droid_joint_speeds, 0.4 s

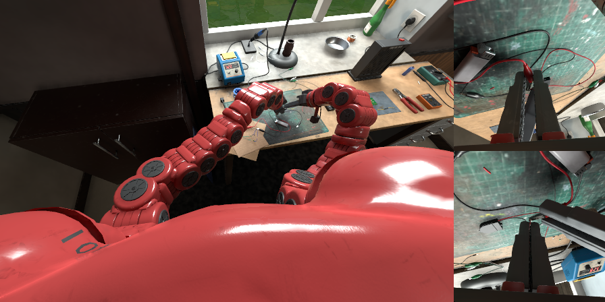R joints 24 14 27 24 81 -34 -1, 609 -399 33, 57 23 -79, 1 96 29, 1. L joints -3 24 -27 6 -9 -22 -30, 598 -368 21, 30 -56 -77, 95 21 22, 10. Torso joints 505. Camera 146 -14 589, 44 -8 -89, -18 -98 0

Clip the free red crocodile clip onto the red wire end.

[0.00, 0.01, 0.00, -0.02, -0.02, -0.01, -0.07, 1.00, 0.00, 0.00, 0.00, 0.00, 0.00, 0.00, 0.00, 1.00, 0.000]
